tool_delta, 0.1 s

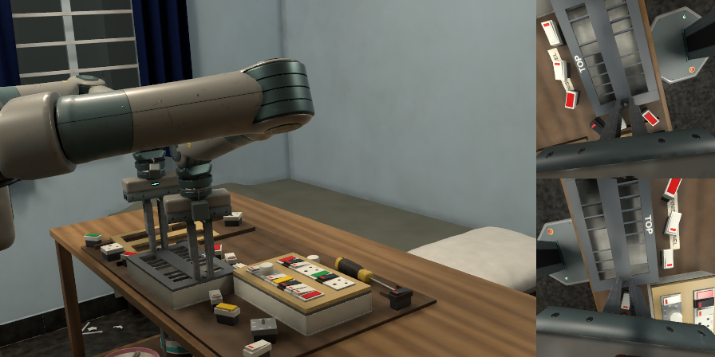R -161 478 1226, 1 100 0, 96 -1 26, 16. L -284 477 1414, 0 100 -1, -90 0 -43, 16. Base. Camera 544, -1 23 97, 100 6 0

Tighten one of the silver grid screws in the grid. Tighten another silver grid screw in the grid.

R500500500500500425500 L499500500500499424500 B500500500
